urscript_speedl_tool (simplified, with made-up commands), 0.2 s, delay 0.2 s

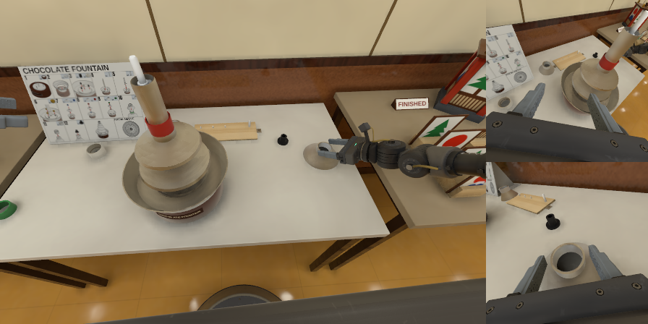R 323 583 535, -65 49 59, 67 0 74, 73. L -448 252 324, 55 57 61, 74 0 -67, 73. Base. Camera 641, 0 78 62, 100 0 0

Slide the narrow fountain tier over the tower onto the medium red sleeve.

right: speedl(in_tool([-0.003, -0.002, -0.001, 0.00, 0.00, 0.00]), a=5)
right: rq_move(86)
left: speedl(in_tool([0.000, 0.000, 0.000, 0.00, 0.00, 0.00]), a=5)
left: rq_move(85)
set_base([0.000, 0.000, 0.00])
